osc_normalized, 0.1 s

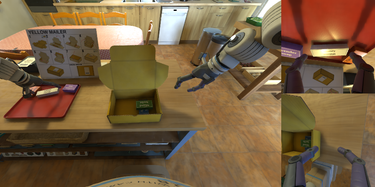R 437 -194 145, 24 34 -91, 4 -94 -34, 53, tips 0 -35 146, 0 34 147. L 525 548 43, 41 15 -90, -34 94 1, 117, tips 0 67 146, 0 -67 147. Base. Head 0 48. Camera 104 1 482, 67 0 -75, 0 -100 0

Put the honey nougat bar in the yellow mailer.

[0.000, 0.000, 0.000, 0.000, 0.000, 0.000, 0.16, 0.000, 0.000, 0.000, 0.000, 0.000, 0.000, -0.001, 0.000, -0.033, 0.000, 0.000, 0.000, -0.86, 0.000, 0.000, 0.000, 0.000, 0.000, 0.000, 0.000, 0.000, 0.000, 0.000, 0.000]
